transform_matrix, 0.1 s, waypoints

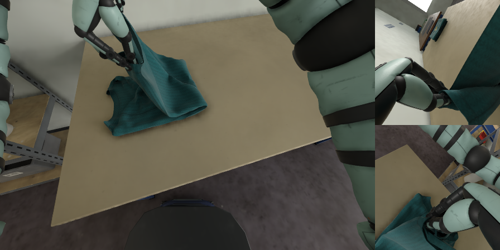R 465 107 219, 8 -20 -98, -26 94 -21, 0, tips 12 33 105, 18 41 105, 4 43 106. L 701 188 220, 26 -18 -95, -22 95 -23, 0, tips 13 -30 105, 18 -42 105, 4 -43 106. Base. Head 0 40. Camera 259 1 360, 49 0 -87, 0 -100 0
right matrix: -0.962 -0.260 0.082 0.465 -0.271 0.942 -0.196 0.107 -0.027 -0.211 -0.977 0.219; gripper: 0.000; thumb: 0.012 0.033 0.105; index: 0.018 0.041 0.105; middle: 0.004 0.043 0.106
left matrix: -0.941 -0.216 0.263 0.701 -0.266 0.948 -0.175 0.188 -0.211 -0.235 -0.949 0.220; gripper: 0.000; thumb: 0.013 -0.030 0.105; index: 0.018 -0.042 0.105; middle: 0.004 -0.043 0.106
base: 0.000 0.000 0.000
head: 0.000 0.698

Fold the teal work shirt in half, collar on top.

right matrix: -0.962 -0.259 0.090 0.464 -0.272 0.943 -0.190 0.115 -0.035 -0.207 -0.978 0.202; thumb: 0.018 0.071 0.083; index: 0.015 0.018 0.092; middle: 0.004 0.029 0.098
left matrix: -0.940 -0.212 0.268 0.695 -0.265 0.948 -0.176 0.193 -0.217 -0.236 -0.947 0.203; thumb: 0.018 -0.068 0.083; index: 0.015 -0.018 0.091; middle: 0.004 -0.030 0.098
base: 0.000 0.001 0.000
head: -0.010 0.697
